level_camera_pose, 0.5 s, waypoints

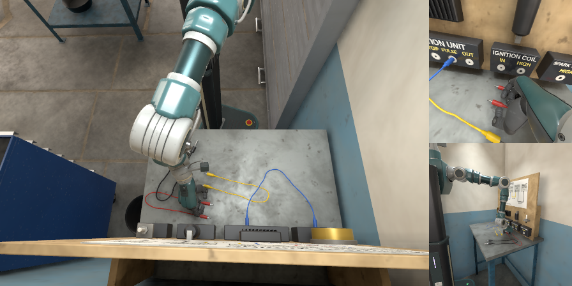R -82 875 107, 46 88 -10, -21 0 -98, 11, tips 17 28 106, 17 66 108, 6 43 74, -10 40 66, -21 39 60. Base. Camera 1705, -5 93 37, 100 5 0
R480719277546588490479500402011t500500500i500500500m500500500r500500500l500500500 B500500500

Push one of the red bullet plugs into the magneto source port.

R480722276546588490479500402011i500500501
